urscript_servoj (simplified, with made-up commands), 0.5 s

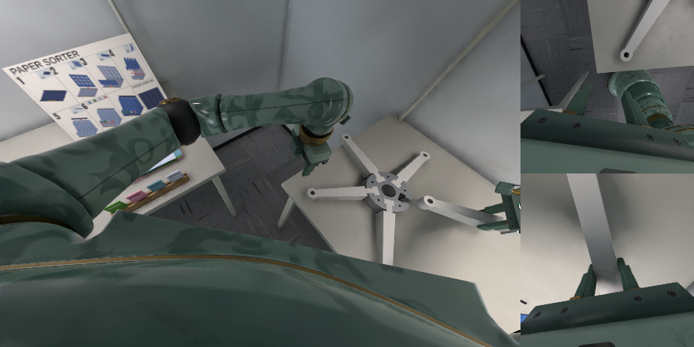R joints 29 76 -44 67 108 -80 -69, 360 -635 83, 0 -1 -100, 98 -21 0, 36. L joints 69 2 -77 93 110 -128 -113, 389 -57 190, 0 0 -100, -89 -46 0, 54. Torso joints 381. Base. Camera 114 11 618, 45 9 -89, 19 -98 0
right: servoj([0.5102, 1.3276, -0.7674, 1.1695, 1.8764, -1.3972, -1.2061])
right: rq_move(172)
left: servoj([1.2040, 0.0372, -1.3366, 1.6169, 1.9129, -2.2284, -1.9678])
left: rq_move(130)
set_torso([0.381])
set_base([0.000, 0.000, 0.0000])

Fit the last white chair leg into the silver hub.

right: servoj([0.5218, 1.3571, -0.8226, 1.3288, 1.8550, -1.3784, -0.1104])
right: rq_move(195)
left: servoj([1.2038, 0.0382, -1.3365, 1.6184, 1.9129, -2.2283, -1.9676])
set_base([0.000, 0.000, -0.0001])
